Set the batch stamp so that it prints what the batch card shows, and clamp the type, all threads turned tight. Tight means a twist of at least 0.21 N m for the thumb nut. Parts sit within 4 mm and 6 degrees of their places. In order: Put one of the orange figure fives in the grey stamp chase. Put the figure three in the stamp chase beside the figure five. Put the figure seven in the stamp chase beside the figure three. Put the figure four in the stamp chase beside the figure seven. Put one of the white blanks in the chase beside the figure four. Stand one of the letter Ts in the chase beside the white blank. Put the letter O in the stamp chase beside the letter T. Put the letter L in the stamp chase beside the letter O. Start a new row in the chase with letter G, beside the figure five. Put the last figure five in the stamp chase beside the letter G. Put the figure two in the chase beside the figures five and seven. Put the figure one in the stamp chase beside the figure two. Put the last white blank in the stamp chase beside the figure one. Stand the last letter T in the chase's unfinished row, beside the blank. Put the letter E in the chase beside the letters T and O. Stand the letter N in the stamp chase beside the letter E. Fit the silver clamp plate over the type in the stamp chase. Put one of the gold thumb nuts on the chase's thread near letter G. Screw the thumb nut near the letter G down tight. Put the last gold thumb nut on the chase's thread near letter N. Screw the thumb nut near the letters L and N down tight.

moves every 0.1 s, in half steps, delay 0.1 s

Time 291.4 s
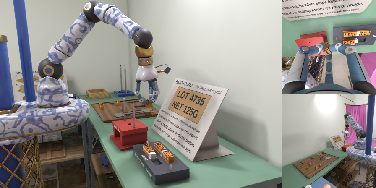C510 R511552488508599507469509405015t500482646i508505642m484510646e451456534

R502550416503528499500
R501552418503528499500e539550450
R503552418503528499500e536554447
R505552419503528499500e529554442
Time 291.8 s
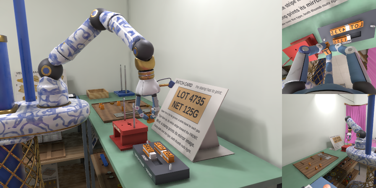C510 R511563470509599508450512414015t500482646i508505642m484509646e461467523

R503552418504528499500e524558438
R504548423505528498500
R503544431503524499500
R501534448501518498500
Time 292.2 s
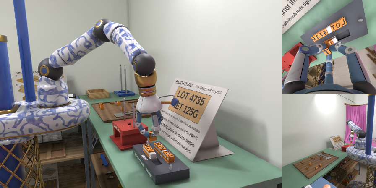C510 R512574452511599510433515427015t500482646i508505642m484509646e466479509

R501522466501512498500
R502508484
R501502496498502499500
hold
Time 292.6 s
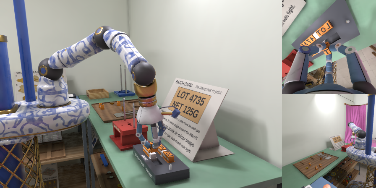C510 R512580444512599510426515434015t500482646i508505642m484509646e467486503

hold
R503502499498490499500
R503508499496482499500
R502514501494482498500
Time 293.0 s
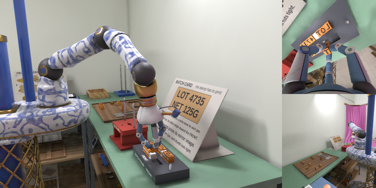C510 R513580444512599509428515432015t500482646i508505642m484509646e467486503

R502518501496484499500
R502522501498490499500
R501526498
R500522500
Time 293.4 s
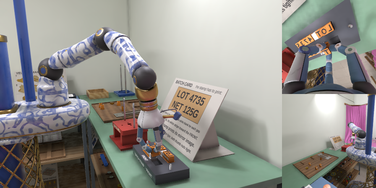C510 R513584444512599508436514424015t500482646i508505642m484509646e468488502

R497516501
R496508501
R496502501
R499502502498500506500
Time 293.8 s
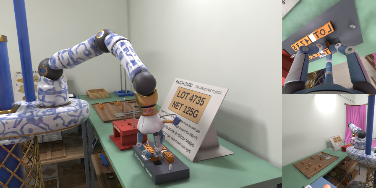C510 R513588444512599508436514424015t500482646i508505642m484509646e468489502

R503506503496500511500
R505510504495500513500
R503510503497500509500
R501506503m508490495
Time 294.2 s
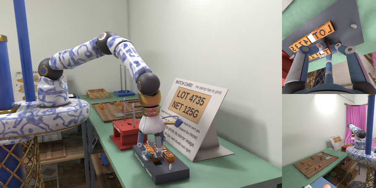C510 R513589445506600506435508424015t500482646i508505642m484509646e470492503

R501504503
R500502500
hold
R500500500
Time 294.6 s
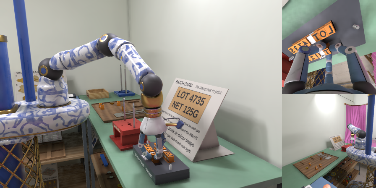C510 R513590445504600505435506424015t500482646i508505642m484510646e470493504

hold
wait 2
Rt500504498m504495498
Rt500501500m501500500
Rt500499500i501501500m499500500
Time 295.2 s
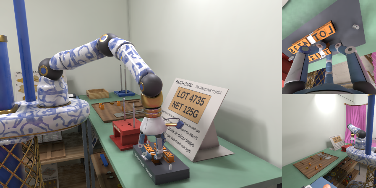C510 R513590445504600505435506424015t500482646i508505642m483510647e470494504

Rt500498500i502501500m499500500
Rt500498499i503502500m498500499
Rt500497500i503502501m497501500
R500500500t500496500i503502501m496502500
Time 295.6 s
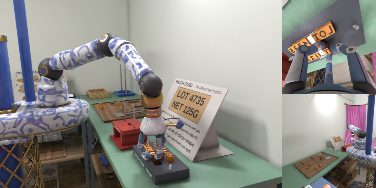C510 R513590445504600505435506424021t500479646i510506642m481511646e470494504

Ri503502501m497501500
Ri506503502m499500500
Ri507504503
Ri506504503
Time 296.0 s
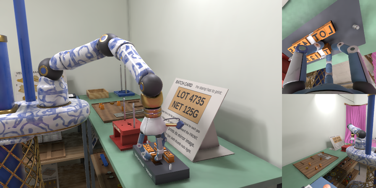C510 R513590445504600505435506424028t500476647i515508643m479512647e470494504

Ri505503502
hold
Ri502501501
hold
R500490500
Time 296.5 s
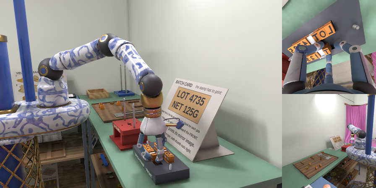C510 R513590445504600505435506424032t500476647i521512646m479512647e470494504

R500472500
R505460510500498500500t500499500i501500500m499501500
R513454530500492500500
R519452555499486502500
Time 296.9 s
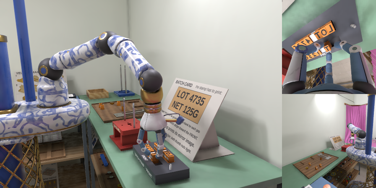C510 R514584446504600505436506423033t500475647i521512647m479512647e469489506

R523446580500480500500
R518442595500474500500e493446576
R507442602498472499500
R500444604497472501500
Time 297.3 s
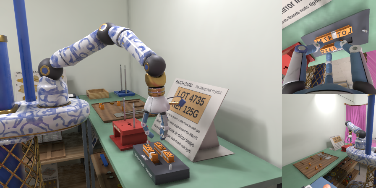C510 R518572464504600504450506414035t500475647i522512647m478513647e467476522

R495442604499472502500
R492442601499472502500
R488446602499470502500
R484456607499470502500
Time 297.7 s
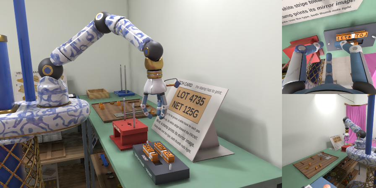C510 R516560486504600503469504405035t500475647i522512647m478513647e458463537

R483470610500470500500
R480486612500468500500
R477502613499466502500
R476514610499468502500
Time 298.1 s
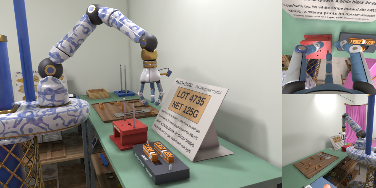C510 R512555510504600503492503400035t500475647i522512647m478513647e448455548

R474520610499468502500
R472522609499468502500e468492542
R471522608500468500500e468494542
R470524610500468500500
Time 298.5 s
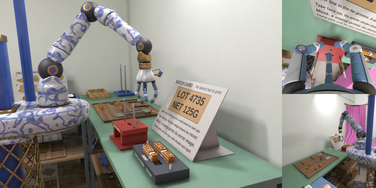C510 R507559531502600502514502401035t500475647i522512647m478513647e442452555

R471524608500470500500
R469524608499470502500
R469522608499468502500
R467522607500468500500
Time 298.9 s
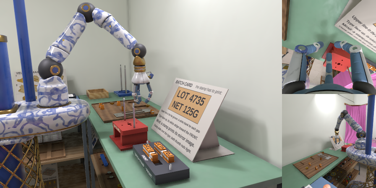C510 R500565558501600502539501408035t500475647i522512647m478513647e435452565

R467524607500468500500
R467524607500468500500
R466522609500468500500
R467522607500468500500
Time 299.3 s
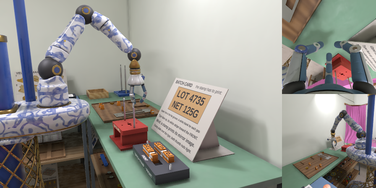C510 R493569579501600501558500418035t500475647i522512647m478513647e431453571

R467522607500470500500
R465524606502470501500
R465524606502468501500
R465524606500468500500
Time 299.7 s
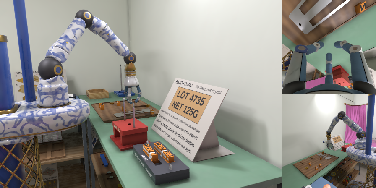C510 R485575605500600501577500436035t500475647i522512647m478513647e428459583

R465524606500468500500
R465524606502468501500
R465522606502470501500e485544548
R470520598500472500500
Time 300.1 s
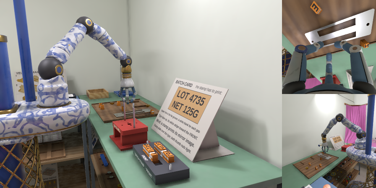C510 R478580626500600500589500454035t500475647i522512647m478513647e426466590

R472518586500474500500
R479516565502480501500
R486510546502488501500
R493504527503492499500
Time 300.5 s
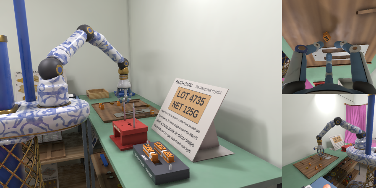C510 R471584645499600499596500473035t500475647i522512647m478513647e423476599

hold
hold
hold
hold
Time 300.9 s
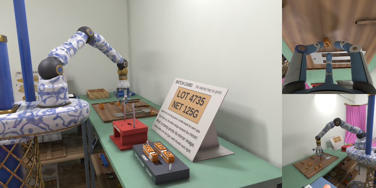C510 R470585648500600500597500475035t500475647i522512647m478513647e423476600

R501512498
R503526499
R503534499
R501532498
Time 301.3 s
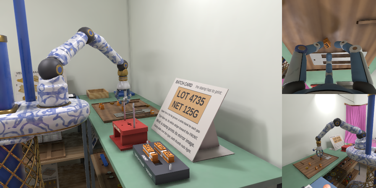C510 R471587648500600500597500475035t500475647i522512647m478513647e424478600

R500528500
R500522500
R500512500
hold
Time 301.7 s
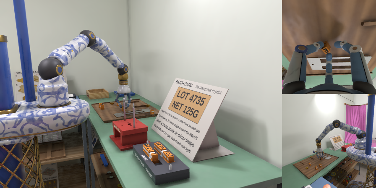C510 R471594648500600500597500475035t500475647i522512647m478513647e425482602

R500500500
Rt500503500i498499500m502498500
Rt500508500i493496500m507496500
Rt500512500i490494500m510494500
Rt500512500i489494500m511494500
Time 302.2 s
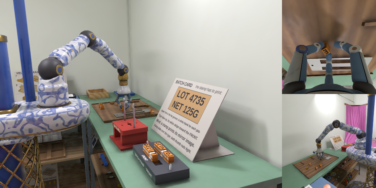C510 R471594648500600500597500475030t500478647i520511647m480511647e425482602

Rt500501499i498499499m503498498
Rt500503496i497499496m506494494
Rt500506495i495497495m510490492
Ri495497496m508492495
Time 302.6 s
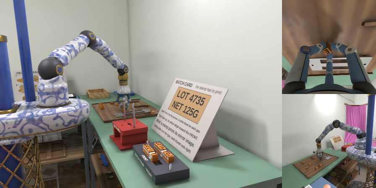C510 R471594648500600500597500475019t500482647i512507645m485511647e425482602

Rt500510496i495497498m507491496
hold
Ri498499499m507490496
hold
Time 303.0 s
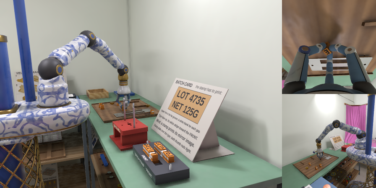C510 R471594648500600500597500475014t500482646i508505643m486511646e425482602

hold
R500480500
R501460498t500508496m507488495
R499450496500502500500
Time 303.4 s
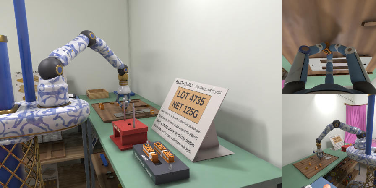C510 R471593648500600500597500475014t500483646i508505642m486511646e425481602

R501448490500504500500
R507458468500510500500
R512472441500518500500
R517478421500522500500
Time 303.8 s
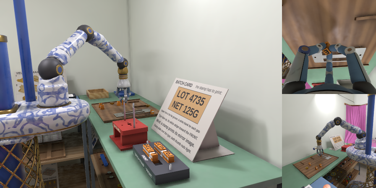C510 R472582643500600501595500470014t500482646i507505642m485510646e423471596

R520478412500526500500
R522480406500528500500m506488495
R522480406501528498500
R524480409499528497500
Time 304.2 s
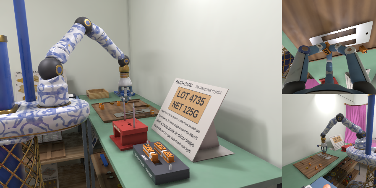C510 R476578623501600502588500452014t500482646i507505642m485510646e424461587

R524480409500526500500
R525480409500526500500
R525480409500528500500i500499500
R525480409500528500500e504480470
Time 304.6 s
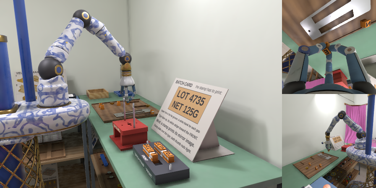C510 R481574606502600503578500437014t500482646i507504642m484509646e425456580

R528480408500528500500
R527480410501528498500
R527480410501528498500
R529480411500526500500
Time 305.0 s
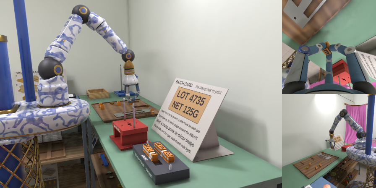C510 R487569586504600503562500422014t500482646i507504642m484509646e426451572

R531480411500526500500
R532480409502528501500
R530480409503528499500
R529480411501526498500i498499499m508489495
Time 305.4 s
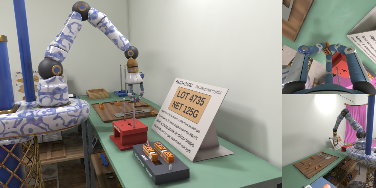C510 R495565564505600504543502410014t500482646i507504642m484509646e431449562

R529480411500526500500
R531480411502528501500i499500500m507489495
R532480409502528501500
R529480411503528499500
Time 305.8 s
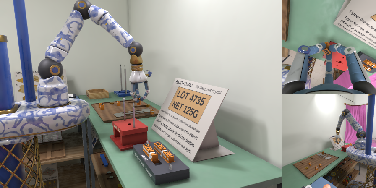C510 R500561547506600505526503404014t500482646i507504642m484509646e434448557

R529480411503528499500
R527480410503526499500
R526482407502526501500
R526484407502528501500
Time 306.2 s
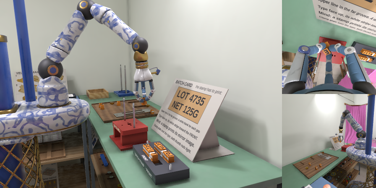C510 R507556525507600506503506400014t500482646i507504642m484509646e442451549

R524486409503528499500e536520475
R522492408503528499500
R520500407503528499500
R517510404503528499500
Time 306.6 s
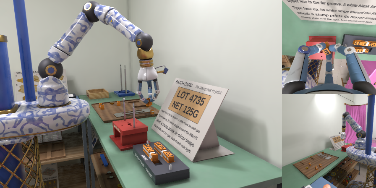C510 R512554507508599507485508401014t500482646i507504642m484509646e448454545

R512520407503528499500
R509530408503526499500t500509497i500499499
R508536412502526501500
R505540413503526499500
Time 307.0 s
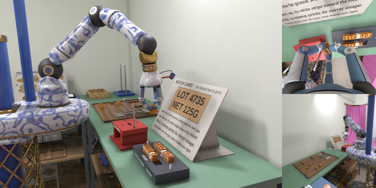C510 R515558487509599508465510407014t500482646i507504642m484509646e457461534

R501542413503524499500
R498540410503524499500
R498542410503526499500
R494542413503526499500
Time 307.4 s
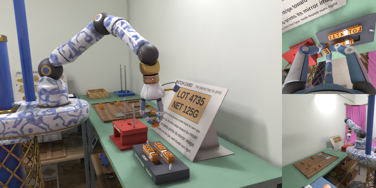C510 R516568465510599508446513417014t500482647i507504642m484509646e465474518

R492542414503524499500
R490538418503522499500
R490534425502520501500
R492526444500516500500
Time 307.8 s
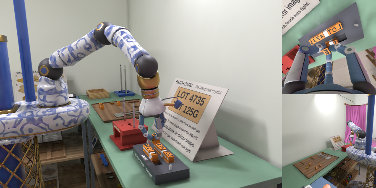C510 R514575449511599509434514427014t500482647i507504642m484509646e467483507

R495518465501510498500
R498508482
R500502494498502499500
hold
